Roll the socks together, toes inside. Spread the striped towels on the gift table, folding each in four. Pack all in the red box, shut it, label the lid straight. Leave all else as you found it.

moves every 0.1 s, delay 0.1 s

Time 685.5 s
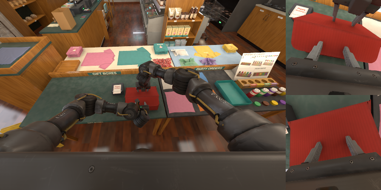C555 R499666374498597525600500507070e546580321 L494663342495557582600500506060e425609307 E500554

R502501519504501500500
R504506522504500500500
R504509522504500500500
R505510523505500500500
R504511522506500500500
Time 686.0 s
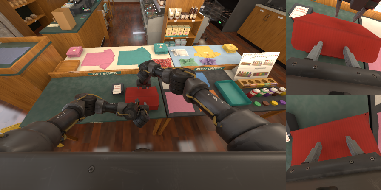C555 R500667383498595531600500506070e541580320 L494663342495557582600500506060e425609307 E500554

R504512520506500501500
R502513515505500501500
R501512509504500500500
R500510502
R500506500
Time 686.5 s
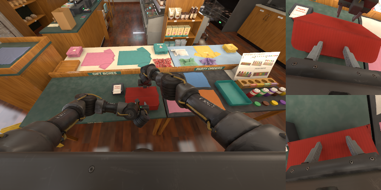C555 R502672391497593538600501506070e531584315 L494663341495557582600500506060e425609307 E500554

hold
hold
hold
R500501499 L502502499
R500502499 L504503499
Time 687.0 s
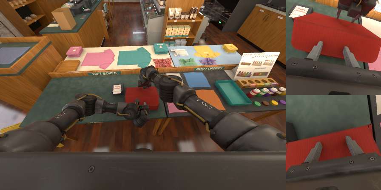C555 R502674391498592539600500506070e529585314 L494663342495557582600500506060e425609307 E500554

L505505500
R500501499 L503506502
L501507504501500500500
L500508505502500500500
L500508506503500500500
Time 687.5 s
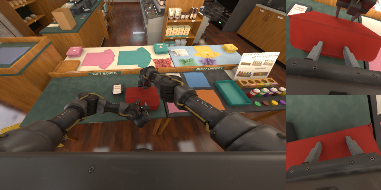C555 R502675391498592539600500506070e530585314 L495666342495556583600500506060e428608308 E500554

L500508507503500500500
L500506508503500500500
L499506508504500500500
L499506508504500500500
L499506509503500500500
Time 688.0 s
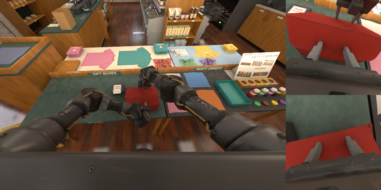C555 R502675391498592539600500506070e530585315 L495669346495551586600500507060e432604311 E500554

L499505509502500500500
L500504510502500501500
L500503509502500501500
L499502507
L499501504501500500500
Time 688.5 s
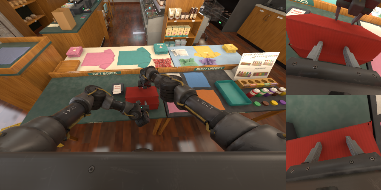C555 R502674391498592539600500506070e530585315 L495671349494547588600500506060e437601313 E500554

hold
hold
hold
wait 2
L500500499499500500500
L499499496498500500500
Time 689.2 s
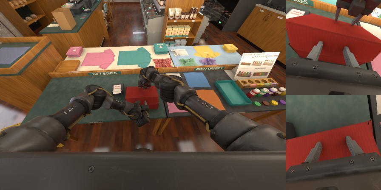C555 R502675391498592539600500506070e530585315 L495671350495547588600500506060e437601313 E500554

L499497492497500500500
L500495490496500500500
L500493488496500500500
L500492488497500500500
L500491489498500500500
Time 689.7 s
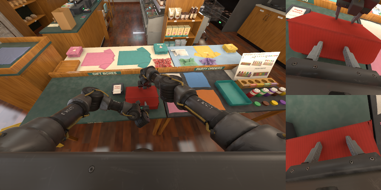C555 R502675391498592539600500506070e530585314 L495669345495551586600500506060e433604312 E500554

L501493490498500500500
R500495499 L501495491
R500490498 L501498492499500499500
R502488499 L501499493499500500500
R502490499 L501500495499500500500
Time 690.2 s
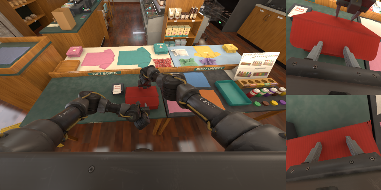C555 R502673391498592539600500506070e535584317 L495666341495554584600500506060e430607309 E500554

R501494499
hold
R499499500
hold
hold
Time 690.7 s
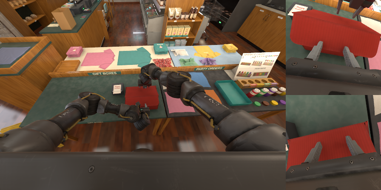C555 R502670390498592539600500506070e539583318 L495666339495554584600500506060e429608308 E500554

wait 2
R502500500 L502500500 B500500501
R503500500 L503500500 B500500504
R505500500500501500500 L504500500500501500500 B500500508
R506500500 L503500500 B500500512
R508500500500502500500 L504500500500501500500 B500500514
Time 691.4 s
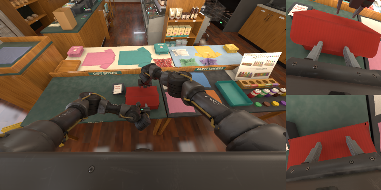C555 R503670390498592539600500506070e540582319 L496666339495554584600500506060e430608308 E500554

R510500500500502500500 L507500500500502500500 B500500516
R514500499500502500500 L510500500500503500500 B500500519
R519500499500503500500 L513499500500503500500 B500500521
R521500498500503500500 L515499500500503500500 B500500522
R523500498500504500500 L517500500500504500500 B500500523
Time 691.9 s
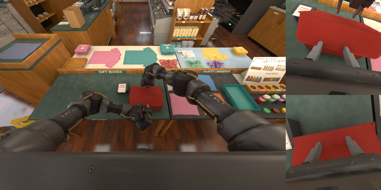C555 R509670390499592539600500502070e548583320 L500666339498554584600500502060e433607309 E500554

R525500498500504500500 L517500499500504500500 B500500524
R526500497500504500500 L518500499500504500500 B500500524
R527500496500504500500 L519500498500504500500 B500500523
R528500496500505500500 L520500498500505500500 B500500523
R528500496499505500500 L520500498500505500500 B500500522
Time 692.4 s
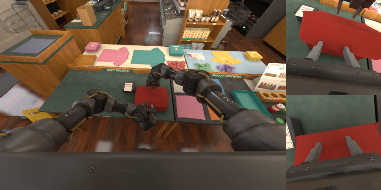C555 R521670389502592539600500496070e561583322 L509666339504554584600500495060e440605310 E500554

R527500496499504500500 L519500498500505500500 B500500519
R525500496500504500500 L518500497500504500500 B500500517
R524500495500504500500 L517500497500504500500 B500500515
R522500495500504500500 L516500497500503500500 B500500513
R519500496500503500500 L514499498500503500500 B500500509
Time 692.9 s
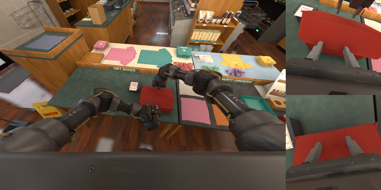C555 R533670387505592539599500489070e573583322 L517666338510554583599500488060e446603310 E500554

R515501496500502500500 L511500498499503500500 B500500506
R513500497500502500500 L509500498
R510500497500502500500 L507500499500502500500
R508500498 L506500499
R505500498 L504500500
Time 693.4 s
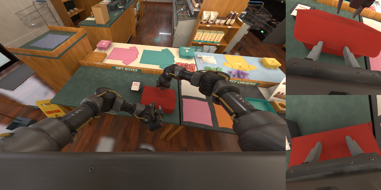C555 R542670385507592539599500484070e580583320 L523666337514555583599500483060e451602311 E500554

R503500499500501500500 L502500499
R501500500
hold
hold
L500500500
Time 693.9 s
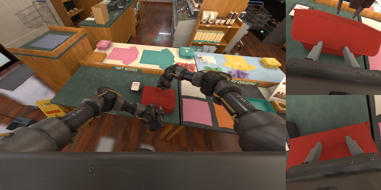C555 R543670385507592539598500483070e581583320 L524666337514554583599500483060e452602311 E500554

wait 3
R500499500 L500499500
Re502502501 Le497507500
Re503505502 Le494512500
Re504507502 Le492518500
Re504507502 Le492519500
